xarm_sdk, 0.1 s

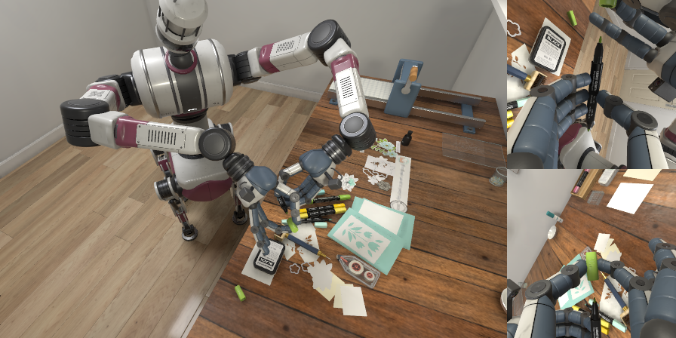R 860 110 202, 70 45 -55, 6 -81 -59, 7, tips 0 -13 143, 23 78 145, 0 13 145, -23 79 144. L 758 141 169, 4 -80 -60, -30 -58 76, 7, tips 0 15 144, 23 -9 146, 0 -10 146, -23 -10 146. Camera 1162 -71 714, -67 22 -71, 34 94 -3
right.set_servo_cartesian([860.4, 110.0, 202.3, -133.0, -36.6, -28.1])
right.set_gripper_position(50)
right.move_thumb(0.0, -12.6, 142.9)
right.move_index(23.0, 77.6, 144.8)
right.move_middle(0.0, 12.5, 145.2)
right.move_ring(-23.0, 79.4, 144.5)
left.set_servo_cartesian([758.5, 140.6, 169.0, 128.4, -15.5, -8.9])
left.set_gripper_position(44)
left.move_thumb(0.0, 14.5, 144.3)
left.move_index(23.0, -9.1, 146.4)
left.move_middle(0.0, -9.8, 146.5)
left.move_ring(-23.0, -10.3, 146.1)

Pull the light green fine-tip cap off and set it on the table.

right.set_servo_cartesian([856.9, 97.9, 212.2, -133.6, -36.8, -27.8])
right.set_gripper_position(0)
right.move_thumb(0.0, 20.1, 121.1)
right.move_index(23.0, 78.4, 144.6)
right.move_middle(0.0, -36.9, 104.2)
right.move_ring(-23.0, 77.4, 145.4)
left.set_servo_cartesian([753.9, 142.9, 162.6, 132.1, -17.1, -15.4])
left.set_gripper_position(0)
left.move_thumb(0.0, -20.0, 123.9)
left.move_index(23.0, 15.2, 132.8)
left.move_middle(0.0, 12.3, 135.2)
left.move_ring(-23.0, 11.2, 134.6)
